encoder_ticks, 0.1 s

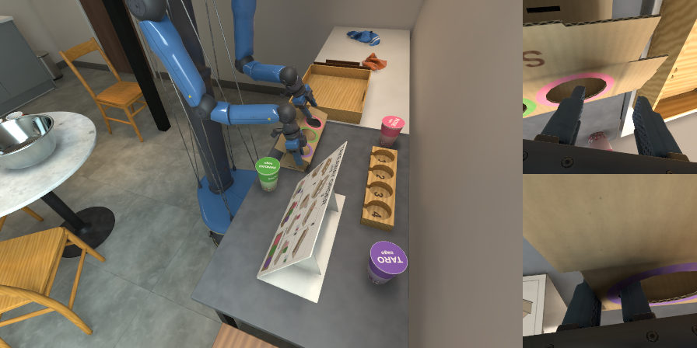R joints -31 10 84 -5 -77 10, 502 17 48, 28 8 -96, -36 93 -3, 24. L joints -10 -17 121 -29 -90 13, 386 269 120, 29 44 -85, -17 90 40, 55. Torso joints 764. Base. Camera 925 -659 792, -49 50 -72, 76 65 -6
1695,2161,3003,1993,1167,2165,24,1931,1850,3426,1720,1026,2198,55,764,0,0,2048

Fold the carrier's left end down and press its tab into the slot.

1697,2158,3001,1996,1175,2165,19,1928,1859,3413,1712,1018,2215,55,764,0,0,2048
